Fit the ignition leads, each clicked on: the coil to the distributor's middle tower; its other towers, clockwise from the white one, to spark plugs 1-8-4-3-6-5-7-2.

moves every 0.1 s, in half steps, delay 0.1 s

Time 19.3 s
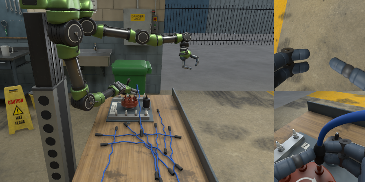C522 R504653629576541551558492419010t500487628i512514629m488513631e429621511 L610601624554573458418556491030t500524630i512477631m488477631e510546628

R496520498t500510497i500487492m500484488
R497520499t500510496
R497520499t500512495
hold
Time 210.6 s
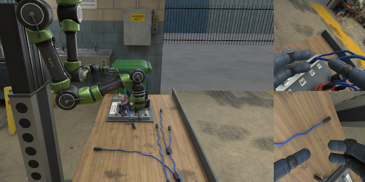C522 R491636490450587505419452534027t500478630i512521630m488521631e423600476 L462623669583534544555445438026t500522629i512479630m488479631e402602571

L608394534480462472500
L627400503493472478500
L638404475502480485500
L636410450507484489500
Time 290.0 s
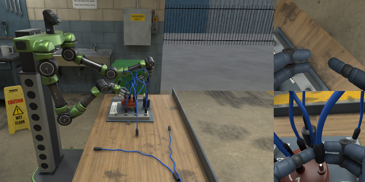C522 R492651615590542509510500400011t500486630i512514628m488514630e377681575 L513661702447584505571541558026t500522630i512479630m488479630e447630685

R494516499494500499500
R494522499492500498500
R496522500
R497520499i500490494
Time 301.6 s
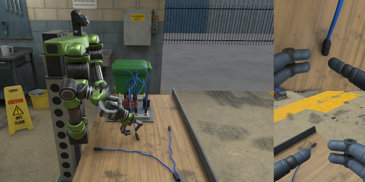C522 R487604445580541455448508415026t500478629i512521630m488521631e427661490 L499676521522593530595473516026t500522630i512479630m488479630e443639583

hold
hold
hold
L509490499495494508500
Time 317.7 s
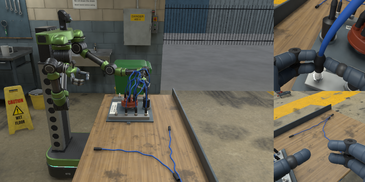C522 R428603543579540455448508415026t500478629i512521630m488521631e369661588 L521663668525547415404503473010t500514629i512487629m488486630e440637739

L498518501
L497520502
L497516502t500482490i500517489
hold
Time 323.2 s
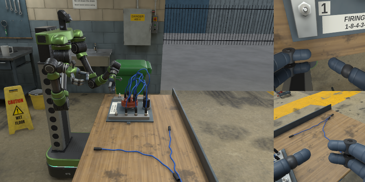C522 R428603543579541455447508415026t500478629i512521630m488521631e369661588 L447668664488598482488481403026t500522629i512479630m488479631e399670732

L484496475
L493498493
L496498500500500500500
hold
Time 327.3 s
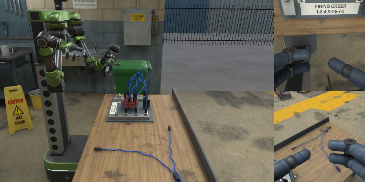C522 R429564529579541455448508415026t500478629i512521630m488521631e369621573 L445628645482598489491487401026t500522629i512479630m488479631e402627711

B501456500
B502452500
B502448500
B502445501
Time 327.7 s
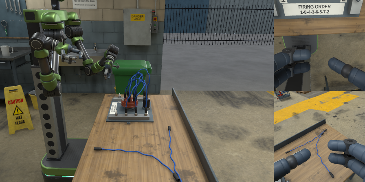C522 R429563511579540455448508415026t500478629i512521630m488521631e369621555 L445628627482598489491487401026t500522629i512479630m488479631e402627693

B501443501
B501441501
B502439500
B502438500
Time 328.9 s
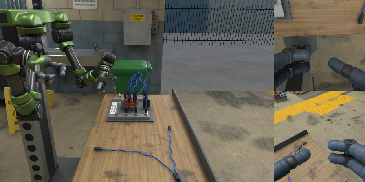C522 R432564433580540455448508415026t500478629i512521630m488521631e372621478 L447628550482598489492487401026t500522629i512479630m488479631e403627616

B502441500
B502442501
B502445501
B501448501
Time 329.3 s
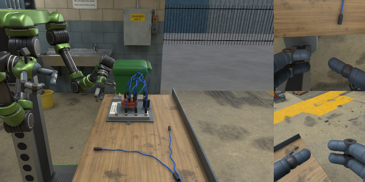C522 R432564408580541455448508415026t500478629i512521630m488521631e373621452 L448628525482598489492487401026t500522629i512479630m488479631e404627591

B501452500
B501455500
B502459500
B501463501
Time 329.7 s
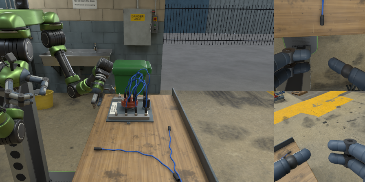C522 R433564387580541455448508415026t500478629i512521630m488521631e373621432 L448628504482598489492487401026t500522629i512479630m488479631e404627570

B501467501
B501471500
B501476500
B500481500
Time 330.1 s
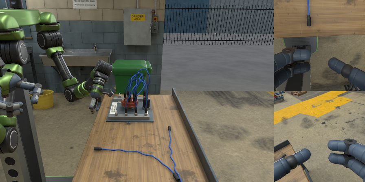C522 R434564373580541456449508415026t500478629i512521630m488521631e374621417 L449628490482598489492487401026t500522629i512479630m488479631e405627556

B500486500
B500491500
B500496500
hold
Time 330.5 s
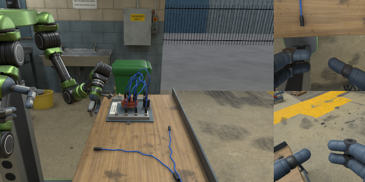C522 R434564367580540456449508415026t500478629i512521630m488521631e374621411 L449628483482598489492487401026t500522629i512479630m488479631e405627549

hold
L501514506502500503500
L505532511506498506500
L512560519512496511500
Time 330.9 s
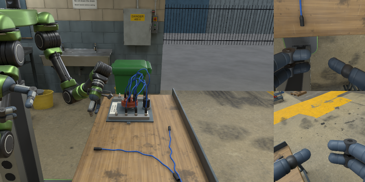C522 R434563367580540455449508415026t500478629i512521630m488521631e374621411 L449628484482598489492487401026t500522629i512479630m488479631e405627549

L517582527517496515500
L525606536520494521500
L527624542521494522500
L526636545522494524500
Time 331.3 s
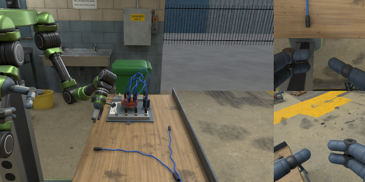C522 R434564367580541456449508415026t500478629i512521630m488521631e374621411 L451641488473596497495496400026t500522629i512479630m488479631e405628551

L521638541520494521500
L511628529516496514500
L499612517
L491588508
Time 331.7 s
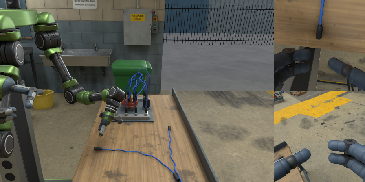C522 R434564367580541455449508415026t500478629i512521630m488521631e374621411 L455664494460592507499507400026t500522629i512479630m488479631e406628554

L490564504
L492536503
hold
hold
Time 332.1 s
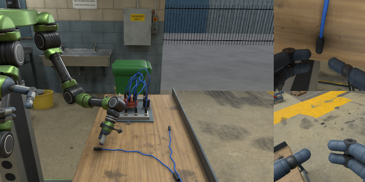C522 R434564367580540455449508415026t500478629i512521630m488521631e374621411 L454677495460591509499509400026t500522629i512479630m488479631e404629555

hold
hold
L495514503t500502500i500498500m500498500
L490530504499500498500
L486544504
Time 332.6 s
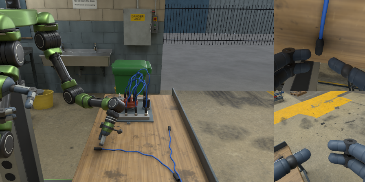C522 R434564367580540456449508415026t500478629i512521630m488521631e374621411 L454678495460591509499509400026t500522629i512479630m488479631e404630555

L483544503
L483540503
L486536504
L487532506
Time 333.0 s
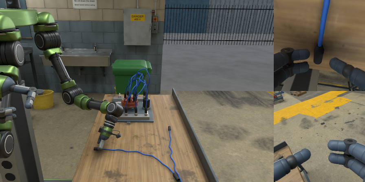C522 R434564367580540455449508415026t500478629i512521630m488521631e374621411 L452686496461592508499509400030t500524629i512478630m488477631e401631556

L489528505
hold
hold
L497504502
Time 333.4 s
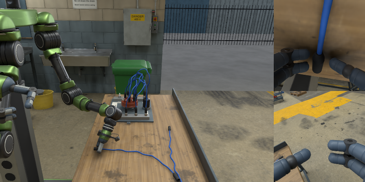C522 R434564367580540455449508415026t500478629i512521630m488521631e374621411 L450691496461592508499508400029t500523629i512477630m488477631e400632556

Lt500501501
hold
Lt500497501i500504501m500504500
Lt500496501m500505500
Li500504501m500505500
Lt500496501i500505501m500505500
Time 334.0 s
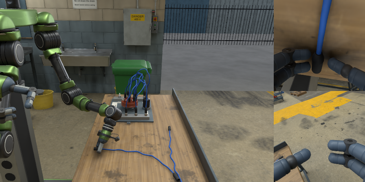C522 R434564367580540455449508415026t500478629i512521630m488521631e374621411 L450691496461592508499508400023t500520629i512480630m488481631e400632556

Lt500496501m500505500
Lt500496501i500505501m500505500
Lt500495500i500505500m500505500
Lt500495500i500505500m500500499
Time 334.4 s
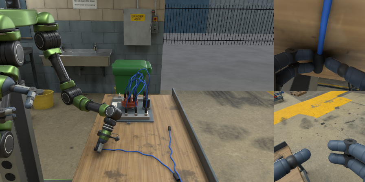C522 R434564367580540455449508415026t500478629i512521630m488521631e374621411 L450691496461592508499508400015t500516630i512483630m488485631e400632556

Lt500499499i500500501m500501499
Lt500492494i500506497m500508495
Lt500484488i500513493m500515492
Lt500478482i500518490m500520488
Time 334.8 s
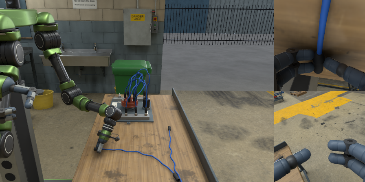C522 R434564367580540456449508415026t500478629i512521630m488521631e374621411 L450691496461592508499509400012t500514628i512484629m488486630e400632556

Lt500480485
Lt500483488
Lt500484490
hold
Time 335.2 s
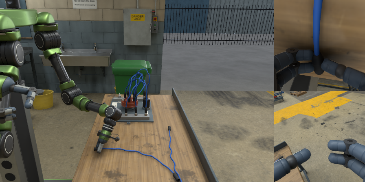C522 R434564367580540455449508415026t500478629i512521630m488521631e374621411 L450691496461592508499509400009t500511625i512484629m488486631e400632556

L498498501
L498482501
L498462504500502500500
L497434507501506494500t500485492
L497418514503514486500t500489495i500515491m500516489
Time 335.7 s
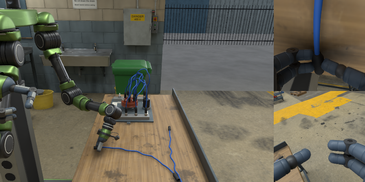C522 R434564367580541456449508415026t500478629i512521630m488521631e374621411 L450687496461592509498509400009t500511625i512484630m488486631e400632556

L494426528508528471500t500490496i500514492m500515490
L493446542514542458500t500488494i500515491m500517489
L493460554518552449500t500485491i500517489m500518487
L497462559520556445500t500483489i500518488m500520486
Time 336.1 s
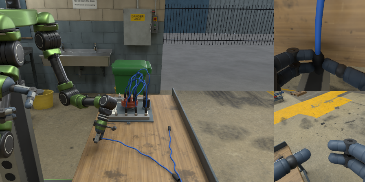C522 R434564367580540455449508415026t500478629i512521630m488521631e374621411 L450676501481596519483516403010t500512627i512485630m488486631e396634558

L502458572519554443500
L511456590517550440500
L525458619510538440500t500484490
L536462640501524438500
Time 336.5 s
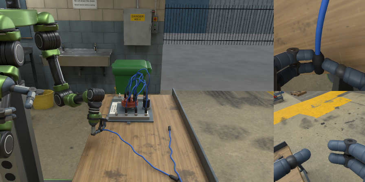C522 R434564367580540456449508415026t500478629i512521630m488521631e374621411 L452669514522593528462535414009t500512626i512485630m488486631e384638563

L543466655493510440500
L546468660488498444500
L546466660488494446500
L546462657489492448500t500484491i500519488m500520485
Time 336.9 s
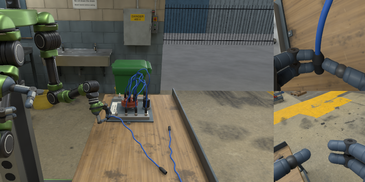C522 R434563367580540456449508415026t500478629i512521630m488521631e374621411 L460663540554581522471543415009t500512626i512485630m488486631e366642578

L550460655493494450500
L553460656495494454500
L549460658492490458500
L543460659488484462500
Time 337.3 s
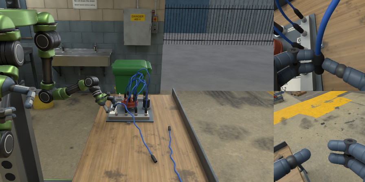C522 R434564367580540456449508415026t500478629i512521630m488521631e374621411 L469656567574564521486545412009t500512626i512485630m488486631e351641582

L530458661477476467500
L516454662469468470500
L502448662460464471500t500484492m500521484
L490444662457462468500
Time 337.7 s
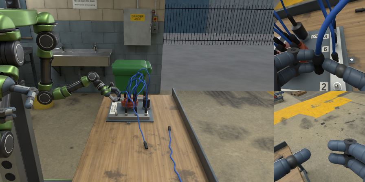C522 R434564367580540456449508415026t500478629i512521630m488521631e374621411 L474648594582552524506533406009t500512626i512485630m488486631e349641576

L483448662455462467500
L483460654460464466500
L504502620472474475500
L527544580484484486500
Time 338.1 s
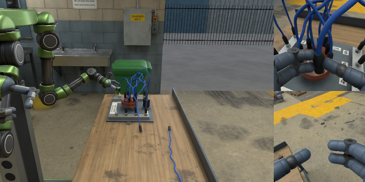C522 R434564367580540456449508415026t500478629i512521630m488521631e374621411 L472640621585543529530505405009t500512627i512486630m488486631e353641572

L535568542494492494500
L529564520
L514540508
Lt500487494i500516489m500519485
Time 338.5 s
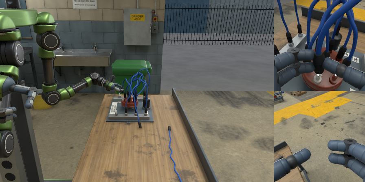C522 R434564367580541456449508415026t500478629i512521630m488521631e374621411 L478650629586541532535500406009t500512627i512486630m488486631e358642574

L498504501t500491497i500513491m500516487
hold
Lt500489496
Lt500487493i500511493m500516488
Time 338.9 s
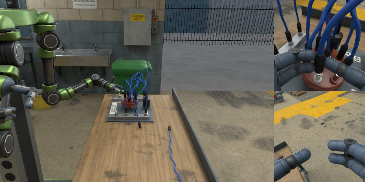C522 R434564367580540455449508415026t500478629i512521630m488521631e374621411 L478651629586541532535500406011t500515630i512487628m488487630e358642575

hold
hold
hold
L497510502
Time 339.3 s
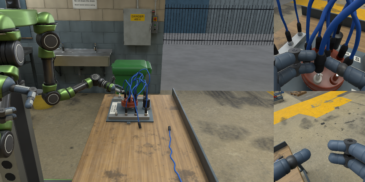C522 R434564367580540455449508415026t500478629i512521630m488521631e374621411 L478651629586541532535500406011t500515630i512487628m488487630e358642575

L497520499501500502500t500485491i500510494m500515489
L497526499
L497524499
L497524499
